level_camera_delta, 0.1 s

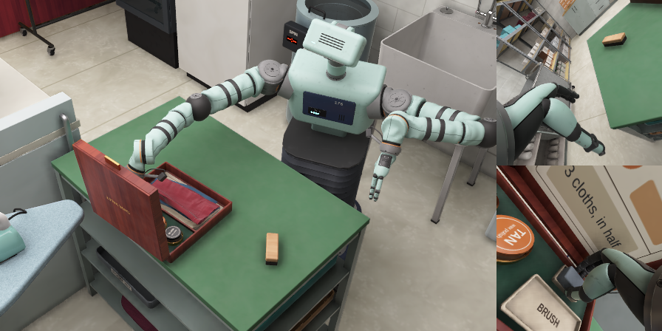R -338 1246 1161, -9 99 8, -61 1 -79, 26, tips 13 20 105, 18 59 105, 4 59 105. L 443 1163 1207, 0 100 1, 34 -1 94, 81, tips 13 11 103, 18 -89 104, 3 -90 105. Base. Camera 2100, 3 67 74, 100 -4 0

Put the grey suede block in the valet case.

R500490500500500500504t500498500i500503500m500503500 L500500500500500500499t500500500i500500500m500500500 B500500500
